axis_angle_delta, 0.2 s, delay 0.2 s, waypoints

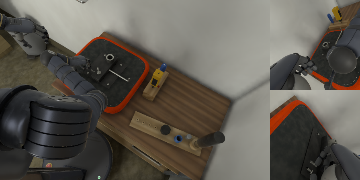R 462 -39 94, -12 -32 -94, 85 -51 7, 11, tips 17 28 107, 17 65 108, 7 43 74, -10 40 66, -21 39 59. L 441 132 300, 6 -9 -99, -54 84 -10, 61, tips 15 -9 125, 21 -85 126, 4 -85 125, -12 -86 122, -27 -88 109. Base. Camera 22 -361 902, 43 3 -90, 19 -98 6

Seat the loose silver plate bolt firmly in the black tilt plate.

right position: 0.4 -1.0 -1.0; rotation: 0.58 -0.24 -0.78 1.0; gripper: 1.1; thumb: 0.0 0.0 0.0; index: 0.0 0.0 0.0; middle: 0.0 0.0 0.0; ring: 0.0 0.0 0.0; little: 0.1 0.0 -0.1
left position: 0.1 -0.1 0.0; rotation: 0.07 0.50 0.86 0.8; thumb: 0.0 0.0 0.0; index: 0.0 -0.1 0.0; middle: 0.0 0.0 0.0; ring: 0.0 0.0 0.0; little: 0.0 -0.1 0.0
base: 0.0 0.0 0.0
